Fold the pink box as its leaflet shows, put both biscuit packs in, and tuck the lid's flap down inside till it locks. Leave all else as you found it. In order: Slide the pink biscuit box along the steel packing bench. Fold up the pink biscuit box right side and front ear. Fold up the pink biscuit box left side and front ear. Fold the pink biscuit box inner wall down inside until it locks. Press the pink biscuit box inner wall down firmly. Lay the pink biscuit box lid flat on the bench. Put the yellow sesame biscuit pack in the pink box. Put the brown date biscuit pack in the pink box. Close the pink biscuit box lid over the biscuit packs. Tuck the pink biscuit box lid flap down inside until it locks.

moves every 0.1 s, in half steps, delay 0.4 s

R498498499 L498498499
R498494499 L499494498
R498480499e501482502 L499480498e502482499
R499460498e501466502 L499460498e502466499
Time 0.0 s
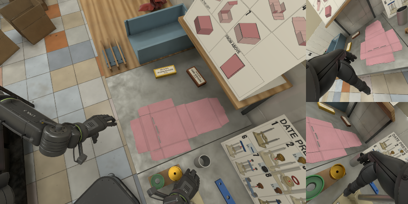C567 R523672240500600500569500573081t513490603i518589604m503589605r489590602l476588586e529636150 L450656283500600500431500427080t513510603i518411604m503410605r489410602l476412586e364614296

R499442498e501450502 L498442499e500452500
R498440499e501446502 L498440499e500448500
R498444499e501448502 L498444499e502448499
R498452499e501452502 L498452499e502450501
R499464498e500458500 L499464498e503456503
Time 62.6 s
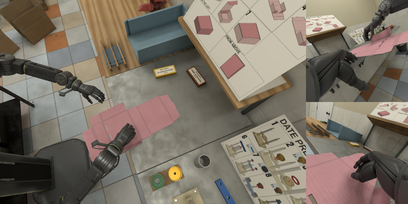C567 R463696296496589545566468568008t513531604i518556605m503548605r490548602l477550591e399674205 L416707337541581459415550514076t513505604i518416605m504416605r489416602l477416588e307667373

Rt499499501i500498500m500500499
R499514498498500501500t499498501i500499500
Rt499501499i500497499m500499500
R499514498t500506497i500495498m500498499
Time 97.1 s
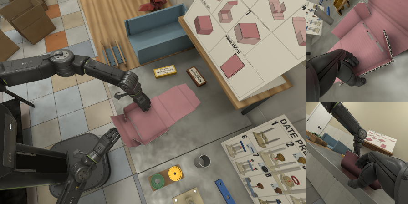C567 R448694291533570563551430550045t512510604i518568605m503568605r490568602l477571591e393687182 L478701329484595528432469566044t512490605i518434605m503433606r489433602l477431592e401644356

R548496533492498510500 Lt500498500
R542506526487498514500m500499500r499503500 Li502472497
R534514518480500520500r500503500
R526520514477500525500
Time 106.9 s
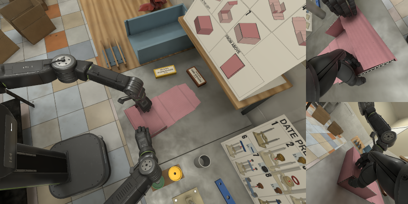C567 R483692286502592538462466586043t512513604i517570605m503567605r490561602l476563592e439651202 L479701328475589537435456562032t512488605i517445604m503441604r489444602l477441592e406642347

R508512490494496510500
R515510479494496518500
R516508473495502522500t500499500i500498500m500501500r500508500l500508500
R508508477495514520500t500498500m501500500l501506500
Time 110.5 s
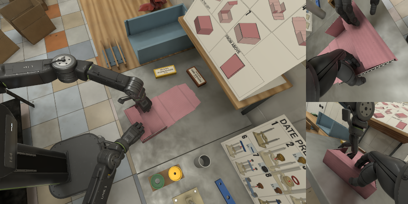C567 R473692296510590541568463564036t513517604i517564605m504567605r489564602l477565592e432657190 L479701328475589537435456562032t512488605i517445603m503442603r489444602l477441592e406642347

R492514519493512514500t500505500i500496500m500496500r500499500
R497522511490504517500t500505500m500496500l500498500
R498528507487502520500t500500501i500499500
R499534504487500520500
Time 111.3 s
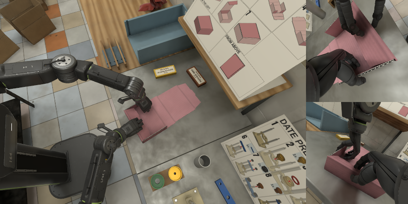C567 R472694302504594534582478552023t513524604i517558605m504562604r490564602l477559592e433662201 L479701328475589537435456562032t512488605i517445603m503442603r489444602l477441592e406642347

R496520501t500504499i500496500m500496500
Rt500505499i500495500r500499500
R501498502500500500500t500506498i500494499m500496499 L498500501500500500500
Rt500507498i500493498m500495499
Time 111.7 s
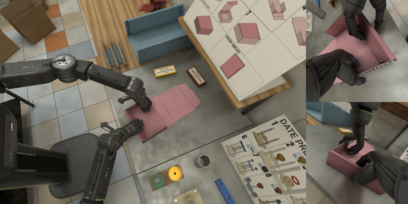C567 R471700302496596529584487553025t513524604i517560605m504562605r490564602l477559592e434662204 L479701328475589537435456562032t512488605i517445603m503442603r489444602l477441592e406642347

Rt501508498m500495499r500499500
Rt501510498i500494499r500499500l500499500
R496498499t501512497i500494499
Rt501508498i500495500r500499500 L497506503
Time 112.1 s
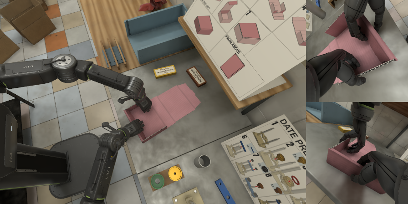C567 R472701302495596528584489553021t513525603i517558605m504559605r490563602l477559592e434662204 L479701328475590537435456562032t512488605i517444604m504442604r489444602l477441592e405642348

Rt501505499i500496500m500497500 L495516505503500503500
R496502501t501502500i500497500 L494520508
R494506500t500501499i500497499m500497499 L494520508
R492510500498500501500t500500499i500497499m500497499
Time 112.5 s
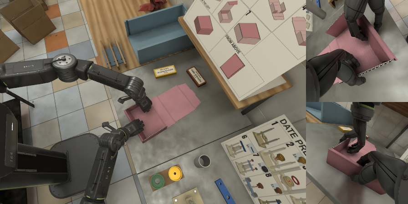C567 R472701302495596528584489553020t513526604i517558605m504559605r490562602l477558592e434662204 L479701328475590537435456562032t512488605i517444604m504441604r489444602l477441592e405642348

Rt500499500
Ri500497499
hold
Rt500496501i500498500m500497500r500496500l500502500
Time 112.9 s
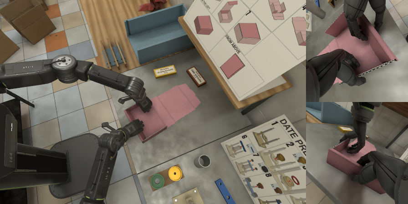C567 R471701302496596528584488553021t513526604i518559606m503560606r490561602l477558592e434662204 L479701328475589537435456562032t512488605i517445603m504442603r489444602l477441592e406642347

R501500502500500500500 L499500502500500500500
Ri500497500m500496499r500495500
Rm500495499
Ri500497500r500496500
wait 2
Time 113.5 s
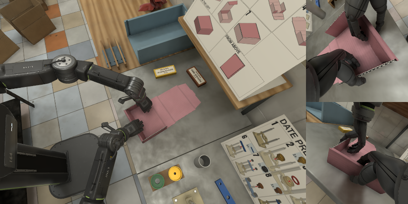C567 R471701302496596528584488553026t513522604i518560606m503561606r489560602l477560592e434662204 L479701328475589537435456562032t512488605i517445604m504442604r489444602l477441592e406642347

R496502499i500498499m500497499 L497506503
R494506500499500502500 L495514505502500501500
R491510498r500499500 L492522508503498503500
hold
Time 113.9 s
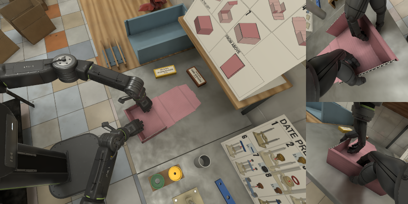C567 R472701302496596528584488553024t513521605i518558606m503558605r489558602l477561592e434662204 L479701328475589537435456562032t512488605i517444604m504441604r489444602l477441592e406642347

R494510500499500502500 L492522508
Rr500498499
hold
hold
R494510500499502502500t500505500i500499500m500499500r500499500l500495500 L490522511498500501500
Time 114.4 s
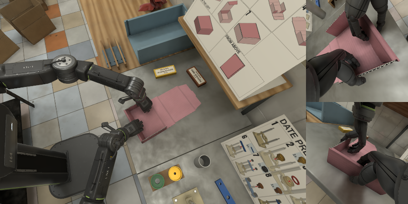C567 R471701302496596528584488553025t513521605i518559605m503559605r489559603l477561592e434662204 L479701328475589537435456562032t512488605i517445603m504442604r489444602l477441592e406642346

Ri500501500 L490522511495502497500
R492510500499504502500t500505500m500499500l500495500 L488522511492502494500
R492508500t500505500m500499500r500499500l500501500 L489522513492502494500
R492506500t500504500m500499500
R494504500t500505500m500499500
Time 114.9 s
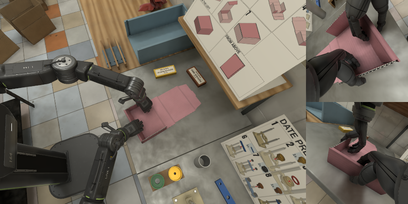C567 R471701302496596528584489553025t513522605i518559605m503559605r489559602l477560592e434663204 L479702328475590537435457562032t512489605i517445603m504443603r489444602l477441592e406642347

R494500500t500506498i500496499m500497499l500499500 Li500488503m500490502r500489500l500489500
R496498501t502518492i499488497m500492497r501496499l500498500
R496496501t504529484i499481494m500488496r501493498
R498494501t504531483i499479494m500487496l500497500
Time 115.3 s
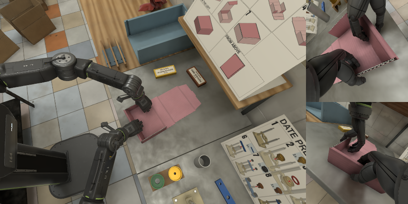C567 R470701302496596528585489552022t513527605i518561605m503562606r489562603l477560592e433663204 L479702328480593532433463565030t512488605i517446603m503443603r489444602l477441592e403644351

R498492501t504530484l500496500 Lt500499500i500490503m500493502r500499501l500502500
Lt500501500i501485503m500489503r500497501l500500499
R500492500500502500500t504530483 Li501482503m500487503r500496501l500499500
Rt504530483i500481494m501489497r500495499l500496499 L492522508i501479503m499486503l500499500
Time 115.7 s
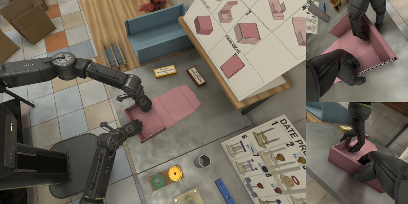C567 R470701302495596527585489552018t513531604i517561605m503562605r490562602l477560592e434663204 L479702328480593531433464565031t512487605i517445603m504442603r489435602l477431592e403644352

Lt500501500i501478502m499484503r500496501
Li501476502m499484503r500496500
Rt504530483r500497500 Li501474501m499483502r500496500
Li501473501m499482502
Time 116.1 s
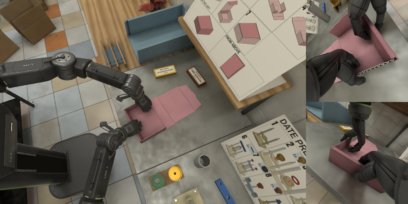C567 R469701302495596527585490552013t513532604i517557605m503558605r490559602l477557592e433663204 L479702329480593531433464565032t512487605i518445603m504441603r490435602l477431591e403644352

R502494501 Li501471500m499482502
Rt505531482i499483494r500496499l501498500 Li501469500m499482503
R502496501501500498500 Li501468499m499481502
R500498500504502493500 Li501468499r500499500
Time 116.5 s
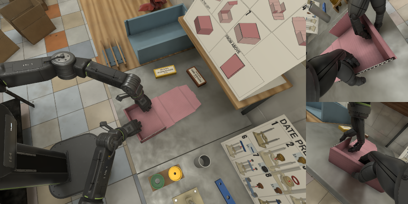C567 R469701302495596527585490551010t513533603i518555605m503556605r489556602l477555591e433663204 L478701329480593531433464565036t512488605i517442604m504437604r490432602l477431592e403644352

R500500500507502488500 Li501467498m499481502r500502500
R500502500510502485500t506530483m500494498r500498500l500498500 Li501466497m499481502
R501500502512502482500i499485494m500493497r500498500l500499500 Li501467496m500482502
R498498501511502480500r500497500 Li501466496r500501500
R498496501511502480500l500498500 Li502466496
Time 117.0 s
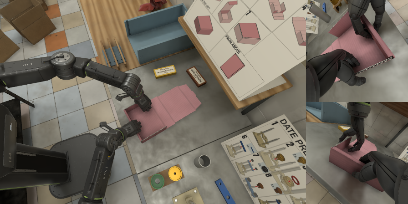C567 R469701302497596528585488551006t512535603i518553604m504553604r489554601l477554591e433663204 L478701329480593531433464565038t512488605i517441604m503435604r490430602l477431592e403644352

R499496502509500485500r501497499 Li502466496
R501496502508500490500 Li502465495m500483503
hold
R501496502503502495500
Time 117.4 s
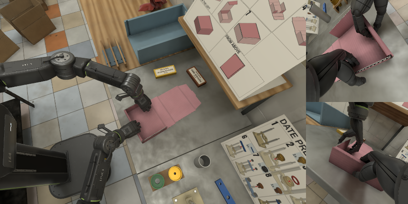C567 R469701302506594533584478549004t512536603i517552604m503552604r489553602l477554592e431666202 L478701329481593531433464565040t512488605i517438604m503432604r490432602l477431592e403644352

Li501465495
hold
hold
R502500501499502504500 Lm499484503
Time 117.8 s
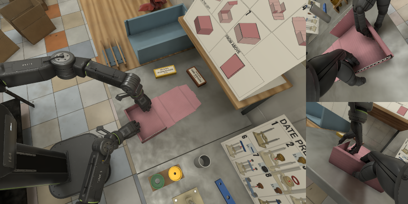C567 R469701302511592537582471549004t512535603i517552604m503552604r490552601l477555592e429668200 L478701329481593531433464565041t512488605i518437605m504432604r490432602l477431592e403644353

R503502503494502510500
R505504503491502515500
R505506505490500517500 Lm499485503
R507508504487500522500e522476519
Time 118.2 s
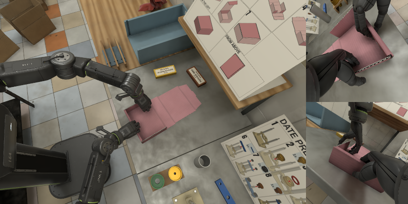C567 R469701302511592537582470549004t512535603i517552604m503552604r490552601l477555592e429668200 L478701329481593531433464565041t512488605i518437604m504432605r490432602l477431592e403644353

R507510504486500526500e523474523
R508510506483502529500t507529483l501498500e524472527
R508512506483500529500
R508514506481500530500 Li502467495m500486503
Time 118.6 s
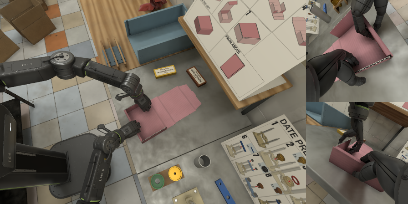C567 R469701302504595532584480550004t512535603i517552604m503552604r490552601l477553592e431666202 L478700329481593531433464565042t512488605i517436605m503432605r490432602l477431592e403644353

R507514504483500529500i500487495l500498499
R507514504487500522500 Li503468495
Li503468495m501486503
Lm501487503
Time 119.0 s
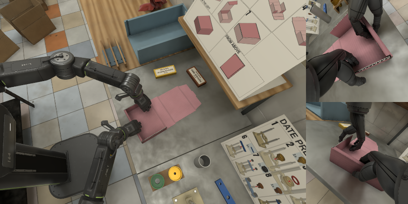C567 R469701302489597524586497551004t512535603i517551604m503552603r490552601l478552592e435661206 L478700329481593531433465565042t512488605i517435605m503432605r490432602l477431592e403644353

Li503468495
Lm501487502
hold
Li503469495
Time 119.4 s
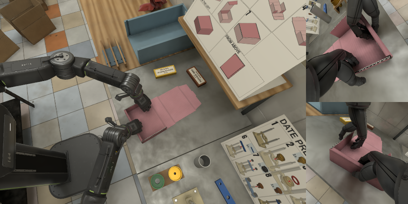C567 R470701302479596518585509551004t512535603i518551604m503551603r490552601l478551591e437659210 L478700329481593531433465565042t512488605i517434605m503432606r490432602l477431592e403644353

hold
Rt508530483i499489496m500495499r499497499l499500500 L496520501503500505500
L496498501501500504500m500488502
L494474500499502502500
L493452498498502501500i502476495e496470524
L491436498498502499500i501495499m500502499e497456528
L486426495i498521505m500510498e495444528
Rt504528483i500486495 L477434490498502499500i498526505m500511498e491448529
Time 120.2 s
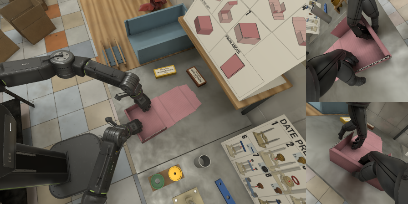C567 R470701302479596518585510551004t513534604i517550604m503551603r489551601l477551591e437659210 L478699329481593531433465565057t512488605i519414603m503423608r490432602l477431592e402643354

L462450481i498522503m500508498e484462533
Rt504526484m501493497 L447468471i499511500e477478537
L432484462498500501500e477488537
L424494456e476486535
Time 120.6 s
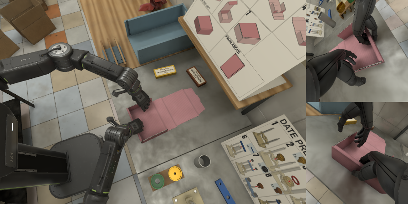C567 R471701302478596518585510551003t515537603i517553604m503552604r489551601l477551591e437659210 L477689329483594530433466566054t512489605i519416604m503427607r490432602l477431592e401638358

L421498452e476480533
Rt503526485r501497499 L429502457e483484523
L441510466e488494516
L461512477e494500508
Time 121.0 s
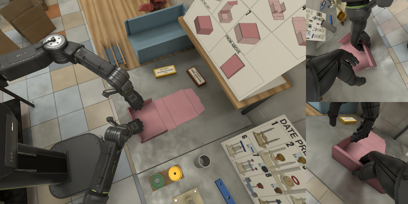C567 R471701302479596518585510551003t515537603i517553604m504552604r489551601l477551591e437659210 L468684324483594530433467567043t512488605i518433605m504433605r490432602l477431592e398632365

hold
L491504496
Rt502525485
hold
